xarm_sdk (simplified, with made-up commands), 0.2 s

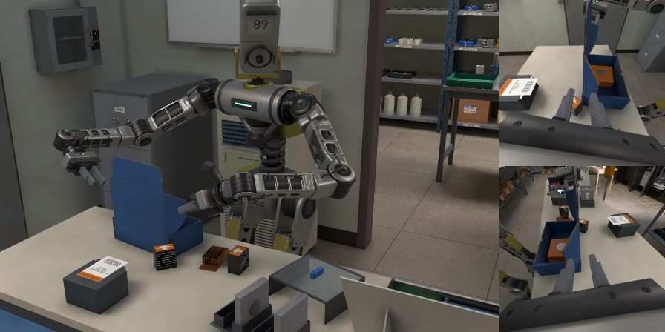R 551 -235 182, 0 87 -49, 97 12 21, 28. L 504 152 181, 21 -85 -49, -97 -12 -21, 28. Base. Camera 1406 1251 791, -69 -65 -32, -68 73 -1
right.set_servo_cartesian([551.2, -234.8, 182.0, 156.4, -57.7, 117.1])
right.set_gripper_position(215)
left.set_servo_cartesian([503.8, 151.7, 181.1, -156.4, -58.0, -103.3])
left.set_gripper_position(218)
base.move(0.0, 0.0, 0.0)

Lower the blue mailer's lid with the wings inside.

right.set_servo_cartesian([544.8, -213.7, 181.9, 155.3, -57.4, 117.6])
right.set_gripper_position(246)
left.set_servo_cartesian([506.0, 126.3, 181.2, -154.7, -57.4, -105.3])
left.set_gripper_position(249)
base.move(0.1, 0.0, 0.0)
